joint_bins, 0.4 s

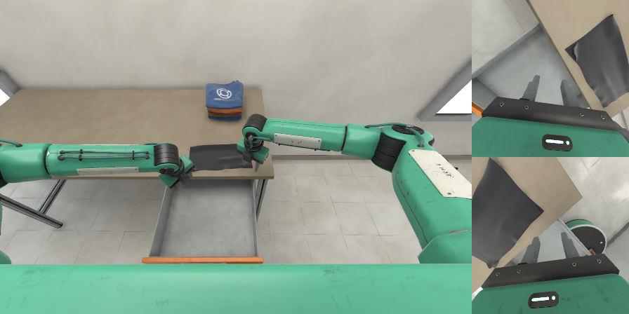R joints 71 24 -93 90 -108 79 -79, 579 -61 886, 1 1 -100, -54 -84 -1, 45. L joints 74 47 -105 115 53 -68 -55, 514 200 880, 24 -1 -97, 71 -69 18, 45. Torso joints 734. Base. Head 0 52. Camera 131 1 1518, 61 0 -79, 0 -100 0

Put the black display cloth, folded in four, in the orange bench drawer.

130 121 126 121 129 126 107 104 137 110 132 82 171 133 55 104 128 128 128 128 128 128
